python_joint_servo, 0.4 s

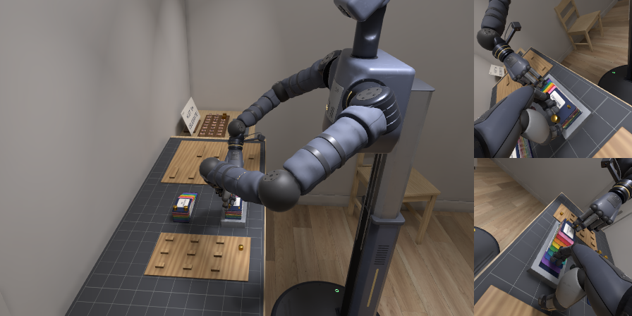R joints 46 48 -76 100 86 -46 -49, 424 -122 54, 1 2 -100, 4 100 2, 68, tips 15 5 124, 24 88 126, 6 88 125, -10 41 66, -22 39 59. L joints 63 37 -89 91 -78 55 116, 451 72 90, 0 0 -100, 28 96 0, 21, tips 15 -29 124, 24 -64 125, 6 -65 125, -10 -41 66, -21 -39 59. Torso joints 875. Base. Camera 390 1066 802, 3 -88 -47, -100 -3 0
right.servo_j([0.795, 0.838, -1.334, 1.749, 1.501, -0.809, -0.860])
right.gripper.move(0.068)
right.move_thumb(0.015, 0.005, 0.124)
right.move_index(0.024, 0.088, 0.126)
right.move_middle(0.006, 0.088, 0.125)
right.move_ring(-0.010, 0.041, 0.066)
right.move_little(-0.022, 0.039, 0.059)
left.servo_j([1.101, 0.641, -1.557, 1.584, -1.365, 0.953, 2.018])
left.gripper.move(0.021)
left.move_thumb(0.015, -0.029, 0.124)
left.move_index(0.024, -0.064, 0.125)
left.move_middle(0.006, -0.065, 0.125)
left.move_ring(-0.010, -0.041, 0.066)
left.move_little(-0.021, -0.039, 0.059)
torso.move(0.875)
base.move(0.000, 0.000, 0.000)

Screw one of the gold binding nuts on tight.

right.servo_j([0.797, 0.829, -1.343, 1.739, 1.487, -0.819, -0.848])
right.gripper.move(0.070)
right.move_index(0.024, 0.088, 0.125)
right.move_middle(0.005, 0.091, 0.127)
right.move_little(-0.021, 0.040, 0.059)
left.servo_j([1.096, 0.660, -1.560, 1.612, -1.395, 0.905, 2.091])
left.move_thumb(0.014, -0.030, 0.124)
left.move_middle(0.006, -0.065, 0.126)
left.move_little(-0.022, -0.040, 0.058)
